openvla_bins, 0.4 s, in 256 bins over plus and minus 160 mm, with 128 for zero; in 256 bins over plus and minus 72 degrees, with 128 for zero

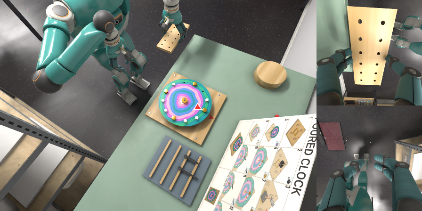R -156 -185 839, 11 41 90, -64 73 -25, 22, tips 0 -20 145, 12 19 146, -12 19 147. L 71 -342 905, 10 41 91, -85 -44 29, 73, tips 0 46 145, 12 -45 146, -12 -44 146. Base. Camera 1594, -10 -42 -90

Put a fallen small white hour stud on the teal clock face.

128 128 128 128 128 128 45 128 128 128 128 128 128 128 128 128 174 163 109 128 128 128 118 128 128 128 128 128 128 128 128 128 128 128 128
